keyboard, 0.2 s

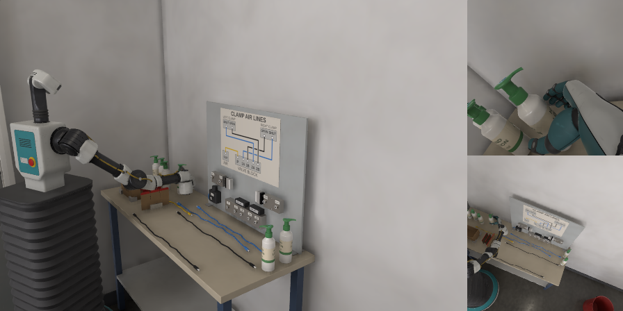R -315 724 2156, -64 25 72, 74 -5 67, 75, tips 15 1 124, 21 92 125, 4 92 125, -13 92 122, -27 91 108. Base. Camera 809, 0 26 97, 100 0 0

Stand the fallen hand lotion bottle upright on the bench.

> d13 r7 s15 k2 e1 l1
